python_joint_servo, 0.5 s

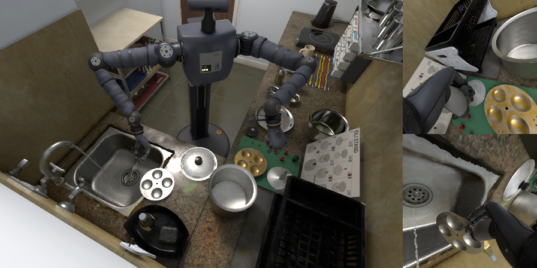R joints 51 95 -96 118 13 -23 -33, 410 -487 61, 68 -55 -48, 17 76 -63, 0, tips 17 42 123, 21 54 125, 4 51 125, -12 48 121, -27 53 108. L joints 92 38 -99 98 55 -69 74, 621 150 204, 0 0 -100, -100 -9 0, 0, tips 21 -44 80, 17 -47 124, 6 -44 75, -10 -40 66, -22 -39 60. Torso joints 770. Base. Camera 1012 -303 1028, -56 16 -81, 26 96 1
right.servo_j([0.891, 1.660, -1.672, 2.059, 0.230, -0.397, -0.582])
right.gripper.move(0.000)
right.move_thumb(0.017, 0.042, 0.123)
right.move_index(0.021, 0.054, 0.125)
right.move_middle(0.004, 0.051, 0.125)
right.move_ring(-0.012, 0.048, 0.121)
right.move_little(-0.027, 0.053, 0.108)
left.servo_j([1.611, 0.658, -1.721, 1.707, 0.958, -1.208, 1.290])
left.gripper.move(0.000)
left.move_thumb(0.021, -0.044, 0.080)
left.move_index(0.017, -0.047, 0.124)
left.move_middle(0.006, -0.044, 0.075)
left.move_ring(-0.010, -0.040, 0.066)
left.move_little(-0.022, -0.039, 0.060)
torso.move(0.770)
base.move(0.000, 0.000, 0.000)

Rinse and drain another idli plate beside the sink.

right.servo_j([0.870, 1.580, -1.656, 2.155, 0.057, -0.674, -0.767])
right.move_thumb(0.019, 0.080, 0.099)
right.move_index(0.019, 0.030, 0.112)
right.move_middle(0.005, 0.040, 0.119)
right.move_ring(-0.011, 0.044, 0.119)
right.move_little(-0.027, 0.054, 0.109)
left.move_index(0.017, -0.047, 0.125)
left.move_middle(0.006, -0.044, 0.074)
